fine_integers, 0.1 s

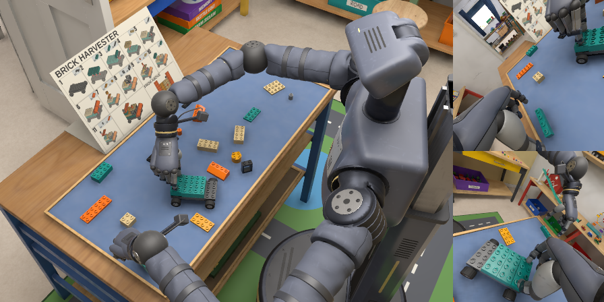R 527 52 820, -9 -2 -100, -17 99 0, 21, tips 15 22 125, 15 72 125, 6 44 67, -10 41 60, -21 40 54. L 547 296 809, 0 0 -100, -87 50 0, 56, tips 15 2 125, 15 -95 126, 6 -44 74, -10 -40 66, -21 -39 59. Base. Camera 191 772 1859, 17 -63 -76, -97 -25 0
52734,5220,81978,2560,-30439,179,2112,1493,2156,12458,1509,7161,12519,602,4375,6663,-976,4145,5963,-2123,4029,5411,54736,29620,80934,-15712,27169,-30,5634,1503,206,12467,1501,-9498,12578,608,-4359,7432,-964,-3989,6594,-2128,-3918,5936,0,0,0

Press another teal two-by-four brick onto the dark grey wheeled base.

52769,5137,81672,2567,-30429,153,622,1593,2856,12258,1609,6661,12419,602,4475,6563,-995,4221,5888,-2123,4129,5311,54752,29638,80908,-15715,27172,-30,5623,1511,196,12470,1505,-9517,12576,607,-4362,7419,-994,-4029,6547,-2111,-3916,5937,0,0,0
